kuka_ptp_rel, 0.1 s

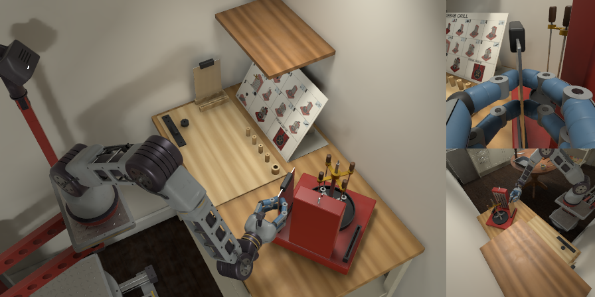R joints 59 49 103 -92 -84 118, 794 -354 202, 86 50 -11, 50 -87 1, 0, tips 18 -6 145, 18 6 146, -18 7 146, -18 -5 145. Torso joints 391. Base. Camera 336 -1010 1421, 26 59 -77, 89 -45 -5

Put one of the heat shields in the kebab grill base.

; hold
